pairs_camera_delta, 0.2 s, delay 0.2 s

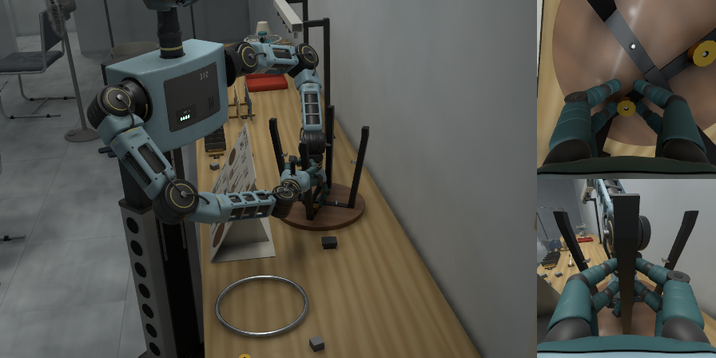R 111 -35 1821, 35 -44 83, 94 11 -34, 15, tips 19 -15 131, 19 16 130, -19 16 130, -19 -16 130. L 140 77 1985, 1 85 53, 87 -27 42, 14, tips 19 16 130, 19 -15 130, -19 -20 131, -19 19 131. Base. Camera 1025, -5 -89 -46

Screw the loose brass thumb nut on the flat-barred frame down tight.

R: position x=+0 y=+0 z=+0 rotation rx=+0.0 ry=+0.0 rz=+0.1 grip=-15 thumb thumb_x=+0 thumb_y=+9 thumb_z=-3 index index_x=+0 index_y=-12 index_z=-5 middle middle_x=+0 middle_y=-14 middle_z=-6 ring ring_x=+0 ring_y=+12 ring_z=-4 | L: position x=+18 y=-1 z=+0 rotation rx=+3.3 ry=+52.1 rz=+26.6 grip=-14 thumb thumb_x=+0 thumb_y=-9 thumb_z=-4 index index_x=+0 index_y=+14 index_z=-6 middle middle_x=+0 middle_y=+19 middle_z=-8 ring ring_x=+0 ring_y=-19 ring_z=-8 | base forward=+0 left=+0 turn_left=+0.0
